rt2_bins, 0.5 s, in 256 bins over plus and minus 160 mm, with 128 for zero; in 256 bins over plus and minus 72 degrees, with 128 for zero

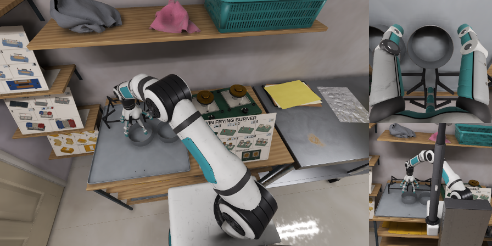R 596 382 147, 0 0 -100, 81 59 0, 158, tips 0 -90 147, 86 -28 147, 53 73 147, -53 73 147, -86 -28 147. Base. Camera 16 180 896, 59 -8 -81, -14 -99 0

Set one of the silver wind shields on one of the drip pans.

0 128 128 109 128 128 128 0 128 128 128 128 128 128 128 128 128 128 128 128 128 128 128 128 128 128
